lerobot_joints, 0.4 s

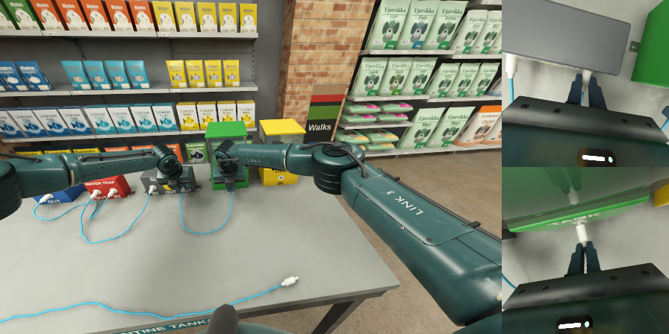R joints 89 0 -106 51 -96 66 -125, 625 3 50, 31 0 -95, 1 -100 0, 6. L joints 95 27 -115 69 83 -53 48, 654 192 53, 42 1 -91, -1 -100 -2, 13. Torso joints 399. Base. Camera 116 -11 495, 82 -11 -56, -13 -99 0
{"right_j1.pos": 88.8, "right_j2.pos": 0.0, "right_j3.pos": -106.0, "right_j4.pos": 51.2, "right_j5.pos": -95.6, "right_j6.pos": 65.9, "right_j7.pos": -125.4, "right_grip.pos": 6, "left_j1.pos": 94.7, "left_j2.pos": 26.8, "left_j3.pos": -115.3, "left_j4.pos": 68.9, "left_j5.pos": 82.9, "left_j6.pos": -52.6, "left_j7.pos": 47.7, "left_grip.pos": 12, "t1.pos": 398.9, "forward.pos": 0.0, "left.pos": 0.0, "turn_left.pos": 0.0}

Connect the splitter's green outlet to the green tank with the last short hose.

{"right_j1.pos": 88.2, "right_j2.pos": -1.3, "right_j3.pos": -105.8, "right_j4.pos": 47.0, "right_j5.pos": -95.5, "right_j6.pos": 65.3, "right_j7.pos": -128.2, "right_grip.pos": 0, "left_j1.pos": 94.1, "left_j2.pos": 26.2, "left_j3.pos": -115.1, "left_j4.pos": 67.5, "left_j5.pos": 83.0, "left_j6.pos": -52.0, "left_j7.pos": 47.0, "left_grip.pos": 0, "t1.pos": 398.9, "forward.pos": -0.2, "left.pos": 0.0, "turn_left.pos": 0.0}
